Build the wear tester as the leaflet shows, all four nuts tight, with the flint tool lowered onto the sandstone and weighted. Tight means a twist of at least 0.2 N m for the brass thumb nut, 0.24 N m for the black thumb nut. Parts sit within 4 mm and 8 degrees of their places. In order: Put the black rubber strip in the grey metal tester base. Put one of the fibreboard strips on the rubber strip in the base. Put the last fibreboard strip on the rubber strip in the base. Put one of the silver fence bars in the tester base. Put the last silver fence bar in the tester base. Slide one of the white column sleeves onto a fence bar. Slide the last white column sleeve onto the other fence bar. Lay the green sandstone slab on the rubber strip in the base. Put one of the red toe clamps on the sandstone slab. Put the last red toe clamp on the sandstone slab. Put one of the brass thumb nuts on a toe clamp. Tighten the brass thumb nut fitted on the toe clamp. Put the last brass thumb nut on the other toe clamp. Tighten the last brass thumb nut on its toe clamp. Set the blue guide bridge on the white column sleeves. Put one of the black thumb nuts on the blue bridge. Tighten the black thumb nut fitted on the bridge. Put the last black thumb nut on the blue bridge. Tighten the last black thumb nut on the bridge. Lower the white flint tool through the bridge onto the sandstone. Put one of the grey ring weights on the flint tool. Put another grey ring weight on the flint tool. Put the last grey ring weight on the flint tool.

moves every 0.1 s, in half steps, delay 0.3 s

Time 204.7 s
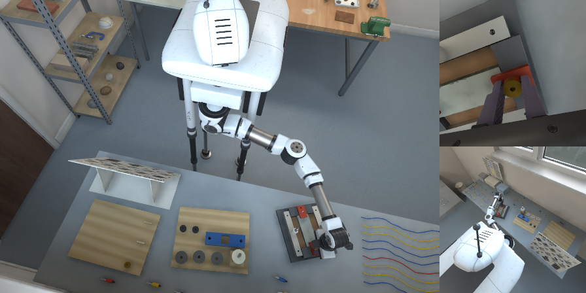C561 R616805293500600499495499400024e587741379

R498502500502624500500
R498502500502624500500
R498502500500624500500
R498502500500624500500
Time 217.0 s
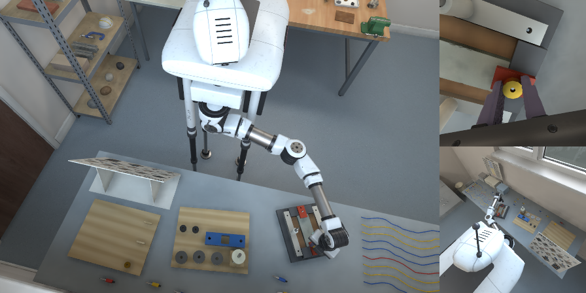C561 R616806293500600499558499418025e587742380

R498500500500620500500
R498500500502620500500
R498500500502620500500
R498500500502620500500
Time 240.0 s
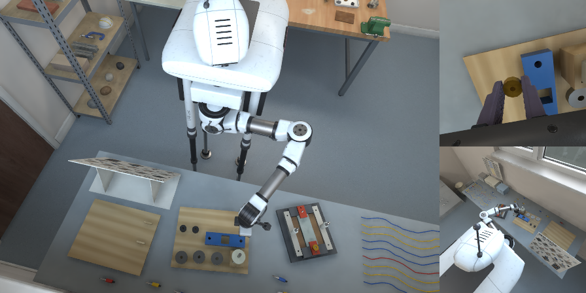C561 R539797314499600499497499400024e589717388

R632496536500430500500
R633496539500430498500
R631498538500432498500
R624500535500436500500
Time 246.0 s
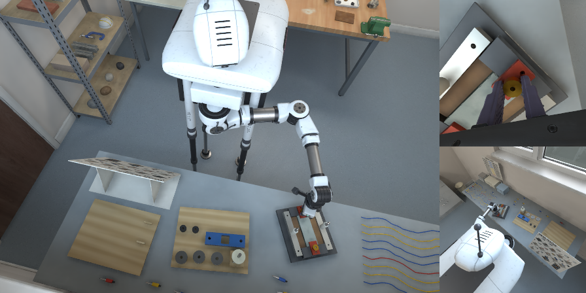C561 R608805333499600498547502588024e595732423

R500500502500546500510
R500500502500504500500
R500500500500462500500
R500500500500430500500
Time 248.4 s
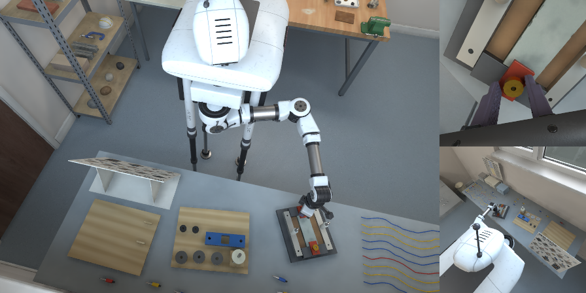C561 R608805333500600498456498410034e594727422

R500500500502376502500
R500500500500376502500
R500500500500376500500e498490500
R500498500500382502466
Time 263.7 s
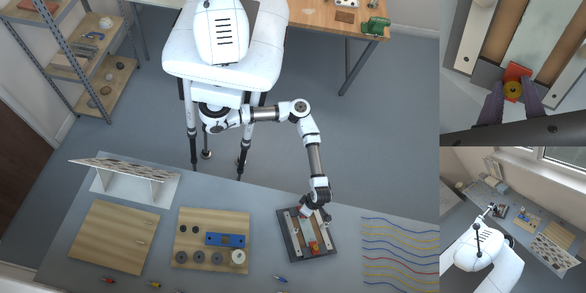C561 R609805333499600498426498432025e594727422

R500500502500620498500
R500500502500620498500
R500500502500620498500
R500500502500620498500
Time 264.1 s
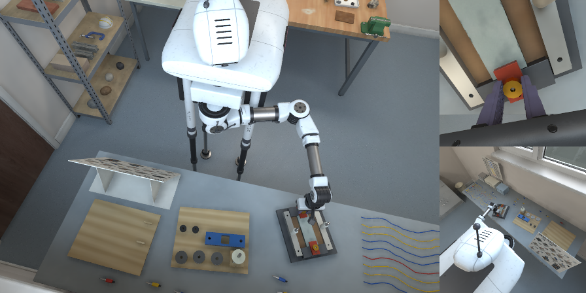C561 R608805333499600498401499512025e595730423

R500500502498620498500
R500500502498620498500
R500500502498620498500
R500500502500620498500
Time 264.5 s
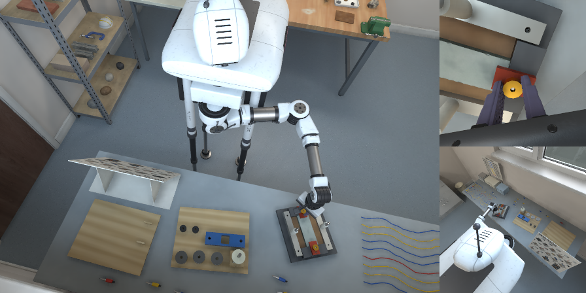C561 R608805333499600498444501583025e595731423

R500500502500620498500
R500500500500620498500e500510502
R500500500500618498500
R500500500500606498500
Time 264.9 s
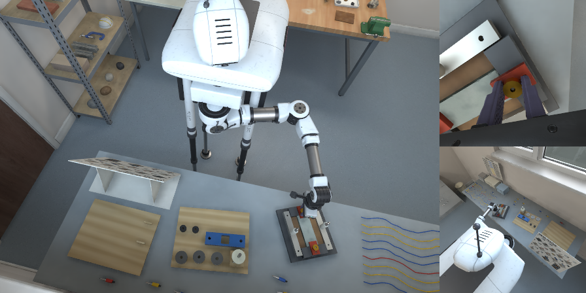C561 R608806333499600498526502597025e595732423

R500500500500588500514
R500500500500548500510
R500500500500504500500
R500500500500462500500
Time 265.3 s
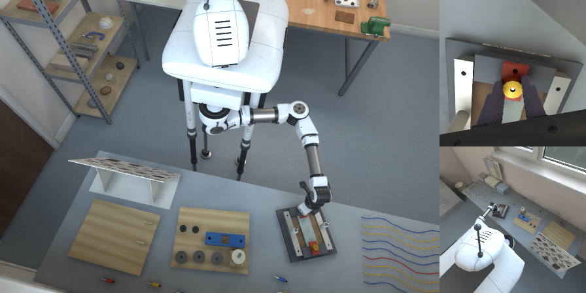C561 R608806333499600498587501549025e595733423

R500500500500430500500
R500500500500404500500
R500500500500390502500
R500500500500384502500
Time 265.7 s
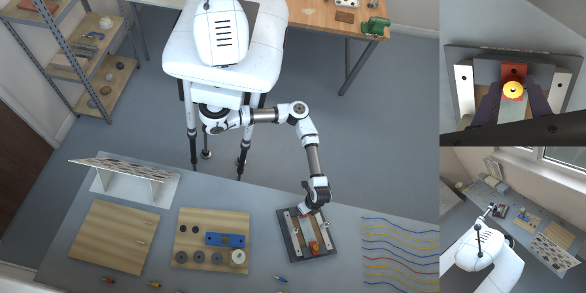C561 R608806333499600498585502553035e595733423

R502500500500380502500e500500498
R500500500500380502500
R500500500500380502500
R500500502502382500500
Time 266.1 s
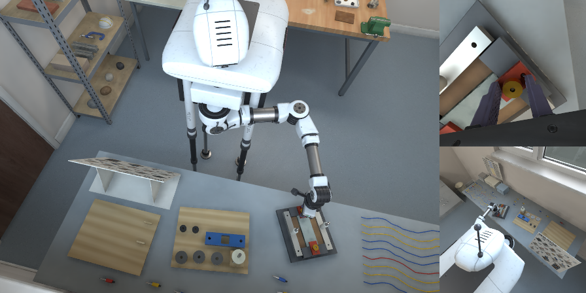C561 R608806333499600498523502597035e595732423

R500500500502382502500e501496496
R500500500500382502500
R500500500500380502500
R500502500500380500500
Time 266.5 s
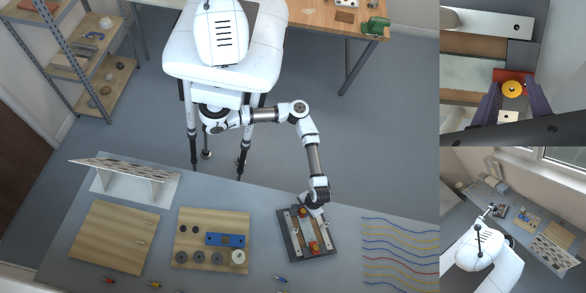C561 R608806334500600499442501581035e595731423

R500500498500380500500
R500500500500382502500e500498500
R500500500500382502500
R500500500500382502500
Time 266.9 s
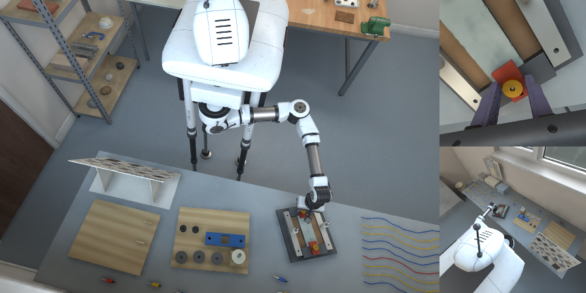C561 R608806333500600498400500509035e595730423

R500500500502380502500
R500498500502380502500
R500498500500382500500
R500500500500382500500e500496502
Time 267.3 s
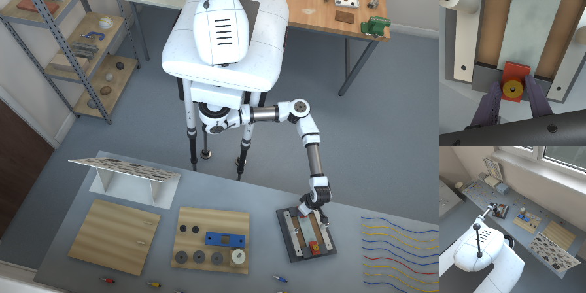C561 R608806333499600498427498431035e595729422

R500500500500386502466
R500500500500416502500
R500502500502452500500
R500500500502480500500
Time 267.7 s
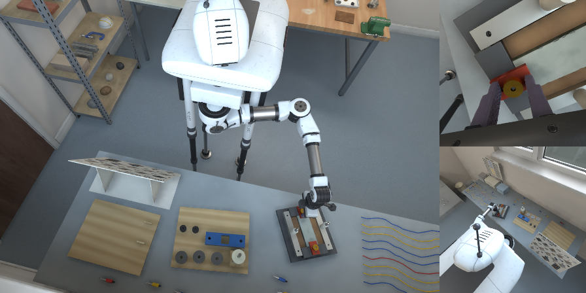C561 R608806333499600498504498400035e594726422

R500500502500494500500
hold
hold
hold
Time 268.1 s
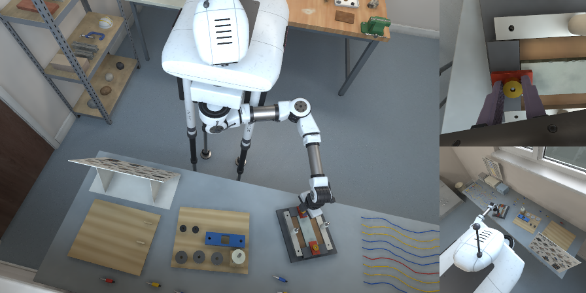C561 R609806333499600498535499406025e594726422

hold
R500500502500534500500
R500500502500570500500
R500500502500600498500
R500500502500616498500
R500500502500624498500
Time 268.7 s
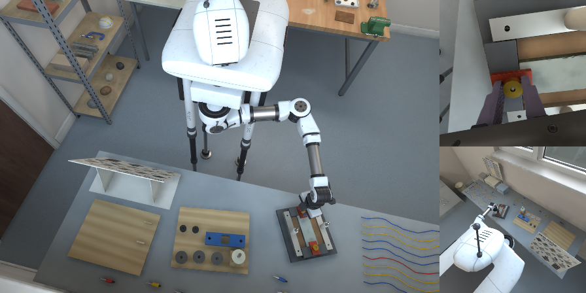C561 R609806333499600498521498402025e594726422

R500500502500626498500
R500500502500628498500
R500500502500628498500e501518506
R500500502500626498500
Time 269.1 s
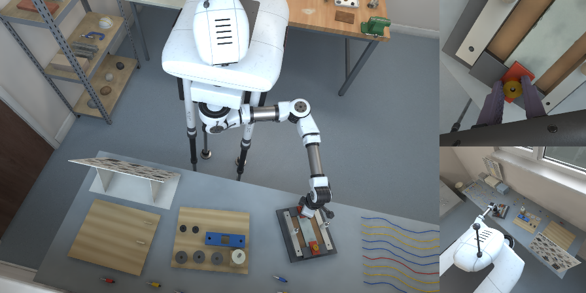C561 R609806333499600498444498417025e594727422

R500500502500626498500
R500500502500626498500
R500500502500626498500
R500500502500626498500
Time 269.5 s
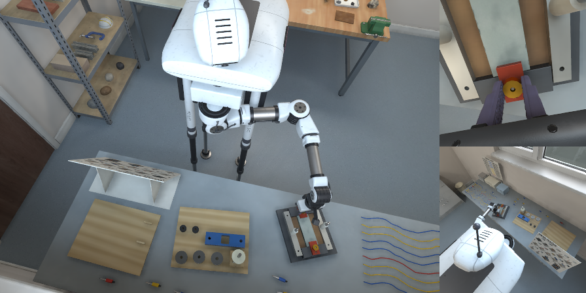C561 R608806333499600498400499492025e595730423

R500502502498624498500
R500500502498606498500
R500500502500584498500
R498500500500558500500
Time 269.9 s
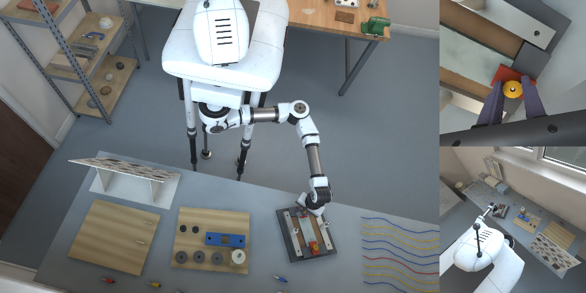C561 R608806333499600498431500572025e595731423

R498500502500538500500
R500500502500522500500
hold
hold
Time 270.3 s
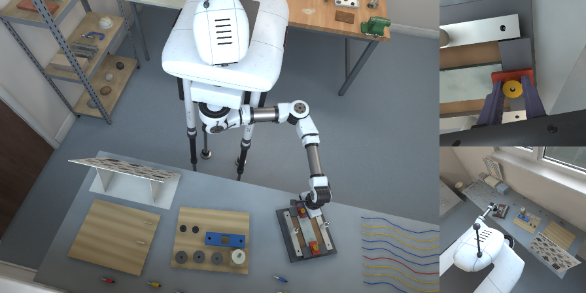C561 R608806333499600498476502597025e595731423

R500500502500502500514
hold
hold
R500500500
R498498498
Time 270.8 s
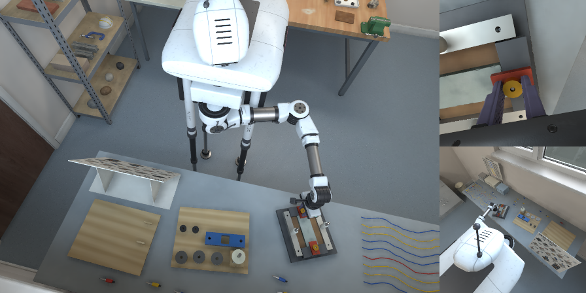C561 R608806333499600498482502598025e595732423

R494482497500502500500
R485462495
R450454485500504498500
R412458471500508500531
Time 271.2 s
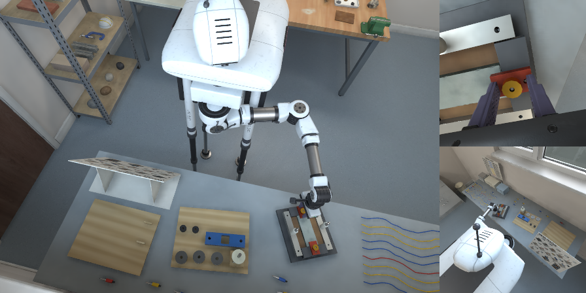C561 R608806333499600498482502598039e595731423

R387466463500512500500e499484467
R377474459502512500500
R373482458502512500500
R371484458500510500500
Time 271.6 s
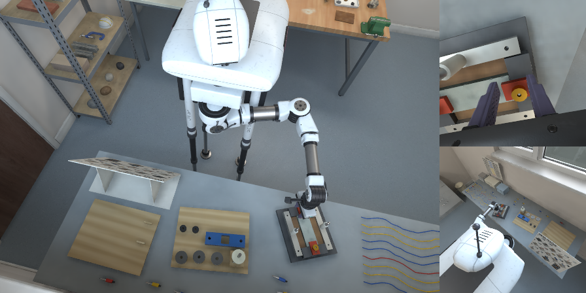C561 R598797330500600498486502599039e594726421

R371486460500510500500
R371484460500512500500
R371486458502512502500
R373486458502512502500
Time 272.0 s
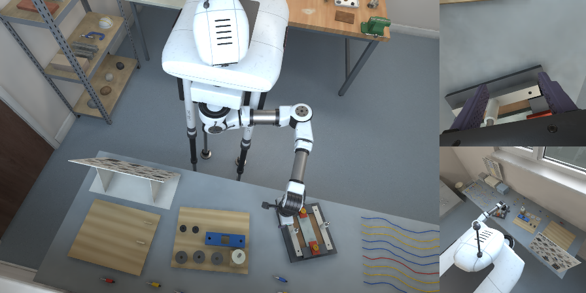C561 R573793322500600499494501600070e594724410

R373486458500512500500
R375486461500512500500
R388488465500510500500
R408490470500508502500
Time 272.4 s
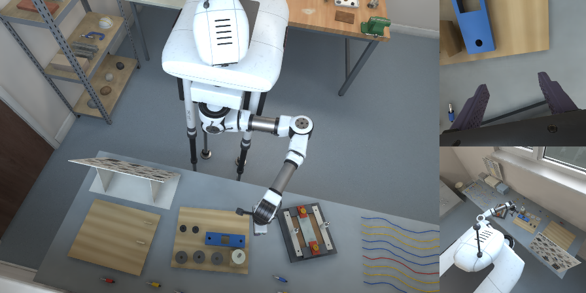C561 R546790314500600500502500600070e591721392

R435492479500506502500
R456494486
R479498492500502500500
hold
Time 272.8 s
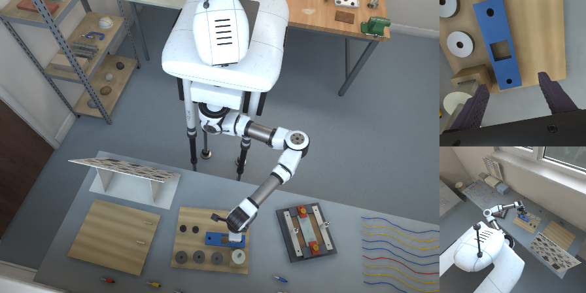C561 R523787307500600500510500600070e583719374

hold
hold
R500526500500500500497
R500554500498498500500
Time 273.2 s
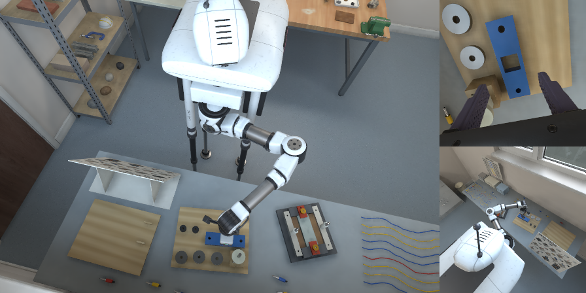C561 R517787305500600500512500599070e580719369

R500578498
R500588498500498502500
R500590498500498502500
R500582500
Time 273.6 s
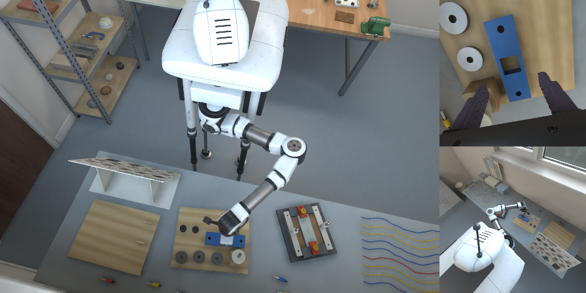C561 R517792305500600500511500599070e580722369

R500562500
R500544500
R500522500
R500508500
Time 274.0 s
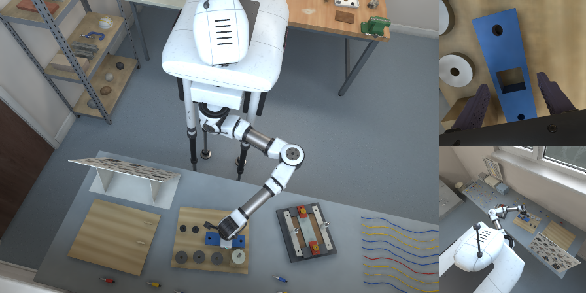C561 R517810304499600500510500600067e580731367

hold
R500500500500500500460
R500500500500500500460
R500500500500500500460
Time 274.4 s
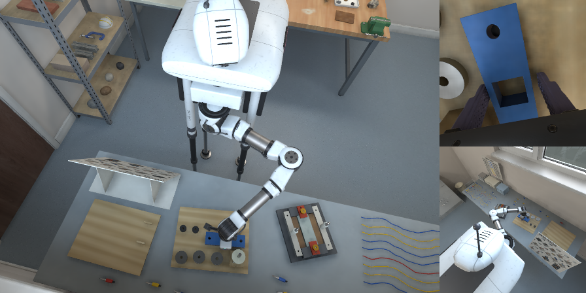C561 R517816304499600500510501600067e580734366

hold
R500500500500500500460
R500500500500500500490
R500498500500500500490
R500486500500500500490
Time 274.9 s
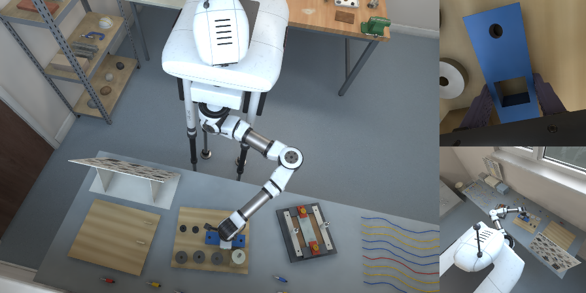C561 R517816304499600499510501600054e580734366

R500474500
R500468500
R502470500
R502480500
Re502504502
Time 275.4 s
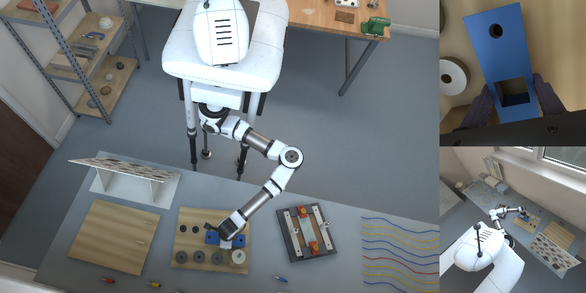C561 R517813304499600500510501600054e580733366

hold
hold
R500468500
R502438500
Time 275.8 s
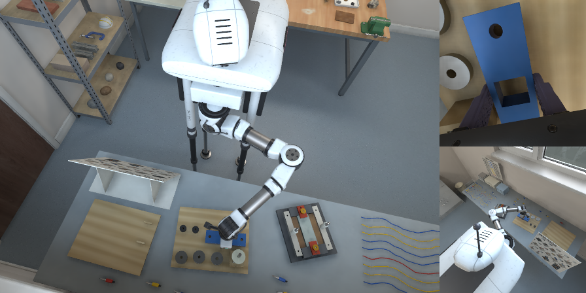C561 R517810304499600500510501600054e580731367

R514402502500498500500
R528384503500496500500
R558388506500494500500
R588410509500492500500
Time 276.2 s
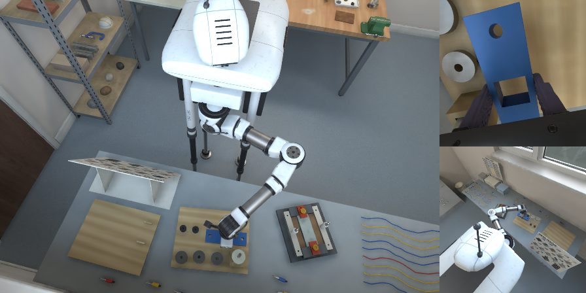C561 R517803304499600499510501600054e581729368

R618444512500490500500
R632470514500490500500
R639484515500488500500
R637484515500488498500
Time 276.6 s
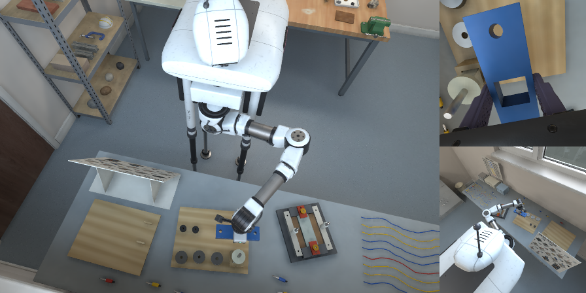C561 R531782306499600499505501600054e584718378

R637484515500488498500
R637484515500488498500
R640484513498488500500
R640484513498488500500
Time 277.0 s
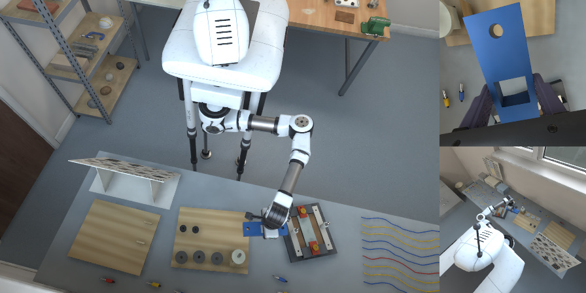C561 R559779309499600499497501600054e590717393

R637484515500488500500
R633488514500490498500
R616504511500492498500
R589522511500492498500
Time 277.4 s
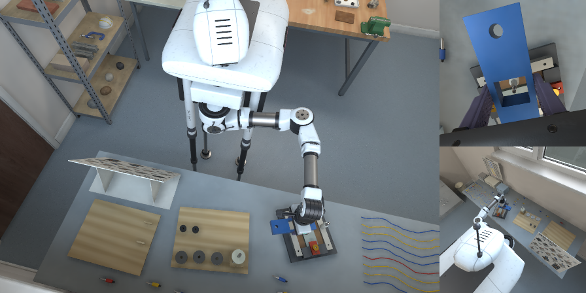C561 R588776311499600498489501599054e592718403

R552532507
R520530501
R500518498
hold
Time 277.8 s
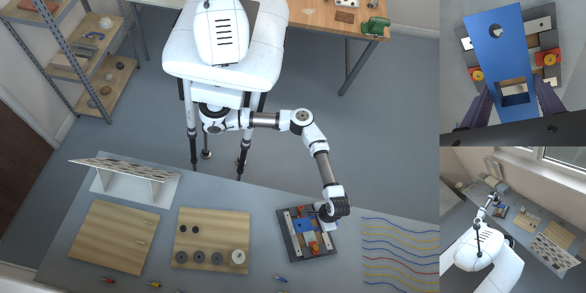C561 R610779314499600499482501598054e593721404

hold
R500496500
hold
R500498498500500502500
R502498498
R502500498
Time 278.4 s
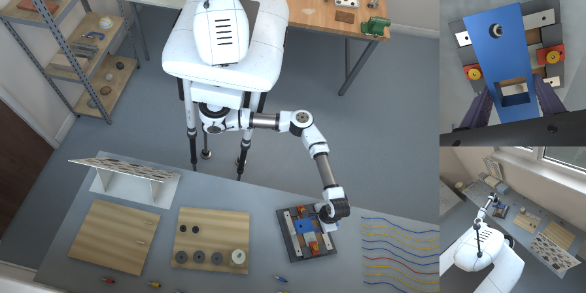C561 R612783314500600499482501598054e593723403

R500502500
R500506500
R500506500
R500506500
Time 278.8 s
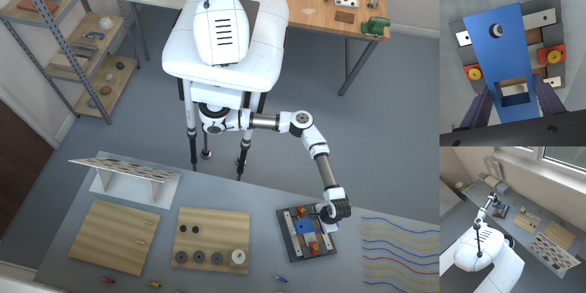C561 R612783313499600498482501598054e593724403

R500506500
R500508500
R500508500
R500508500
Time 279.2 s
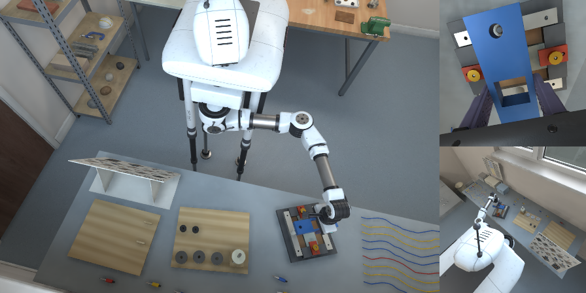C561 R612785313499600498482501598054e593725403

R500508500
R500508500
R498508500
R498508502
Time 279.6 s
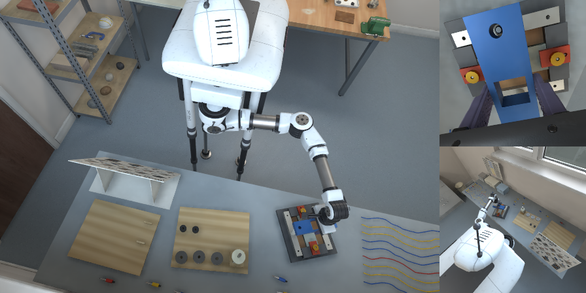C561 R612788313499600498482501598054e593726403

R500506502
hold
hold
R500496500
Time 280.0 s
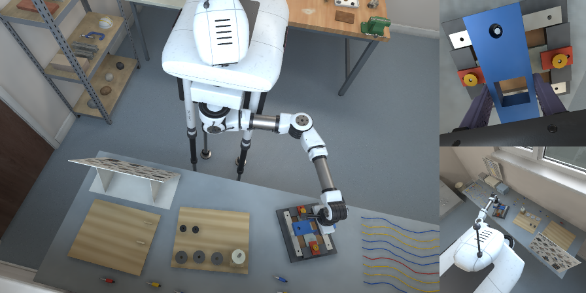C561 R612790313499600498482501598054e594727403

hold
R500498500
R500506500
R498516500
R498518500
R500512500
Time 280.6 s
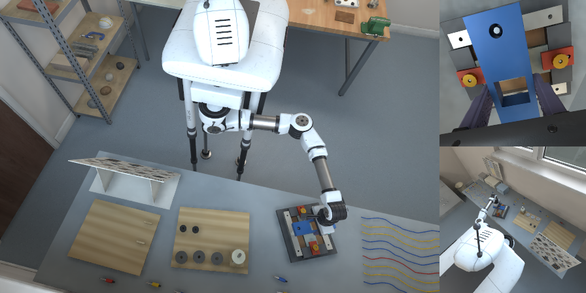C561 R612791313499600498482501598054e594728403

R500506500
R500504500
hold
hold
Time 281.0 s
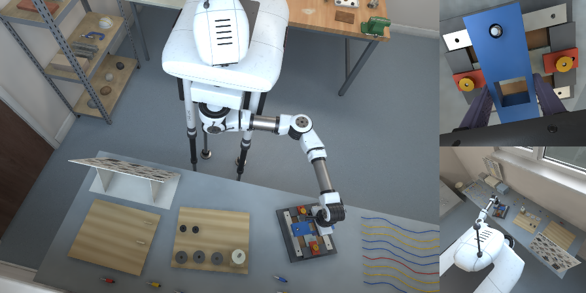C561 R612795313499600498482501598054e594729403

hold
R500502500500500500515
R500502500500500500512
hold
hold
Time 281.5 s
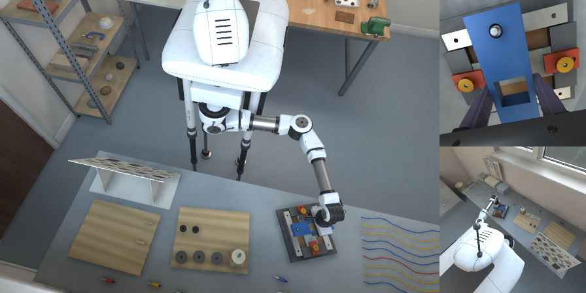C561 R612795313499600499482501598054e594730403

hold
hold
R498484500
R498460500
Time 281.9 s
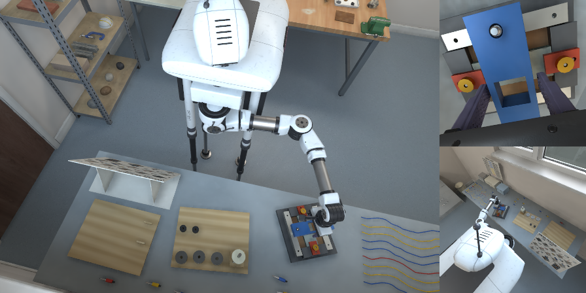C561 R612795313499600499482501598066e594730402

R486438500500498500500
R462428500500496500500
R429442500500492500500
R396476501500488500500
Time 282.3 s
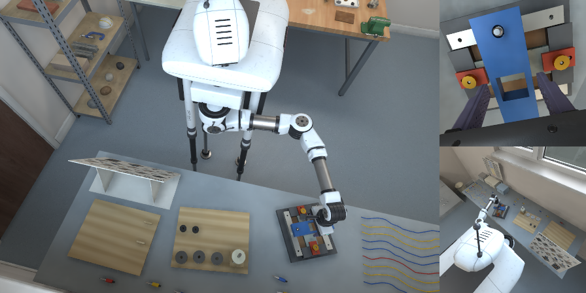C561 R611790313499600499482501598066e594728403

R376506502502486500482
R368520502502486502500
R366526502500486502500
R366526502500484502500
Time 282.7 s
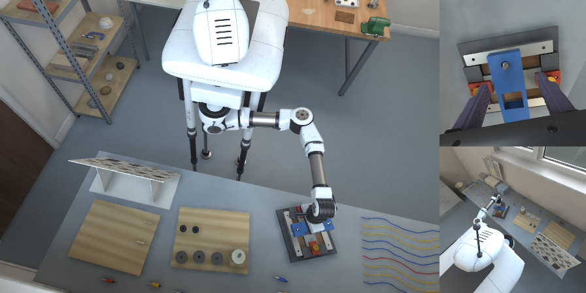C561 R595781313499600499476501597066e593721405

R366526500500484500500
R366526500502484500500e492506452
R366526500502486502500
R368524502500486502500
